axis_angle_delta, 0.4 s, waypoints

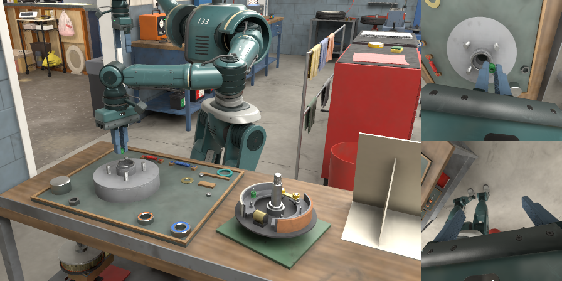R 302 -286 1188, 0 0 -100, 0 -100 0, 110. L 525 293 1007, 1 0 -100, 96 27 1, 12. Base. Camera 810 1270 1444, -47 -79 -39, -86 51 0

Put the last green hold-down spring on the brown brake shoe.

right position: 0.0 0.0 0.0
left position: -8.0 12.0 1.2; rotation: -0.41 0.43 0.80 0.8; gripper: 0.0
